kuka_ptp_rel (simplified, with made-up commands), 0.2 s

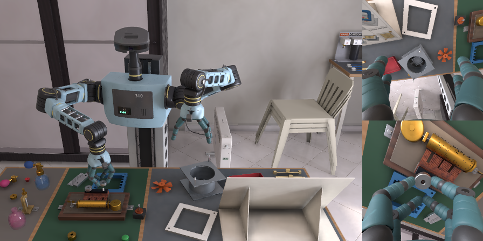R joints 104 18 -105 87 -76 80 -63, 484 -29 903, 0 1 -100, 64 -77 0, 22, tips 19 -18 131, 19 20 131, -19 8 127, -19 -7 127. L joints 150 53 -130 88 122 -103 117, 452 332 1122, 0 0 -100, 0 -100 0, 112, tips 19 66 131, 19 -66 131, -19 -66 131, -19 66 131. Torso joints 623. Base. Camera 1536 478 1733, -88 -15 -45, -17 99 0

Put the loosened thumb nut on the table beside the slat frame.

R: PTP_REL {A1 1.33, A2 -3.14, A3 -0.06, A4 2.21, A5 0.95, A6 -1.11, A7 21.22}
R: GRIP(6.5)
R: SET_thumb({thumb_x 0.0, thumb_y -1.0, thumb_z 1.0})
R: SET_index({index_x 0.0, index_y 1.3, index_z 1.0})
R: SET_middle({middle_x 0.0, middle_y 1.1, middle_z 0.3})
R: SET_ring({ring_x 0.0, ring_y -1.0, ring_z 0.3})
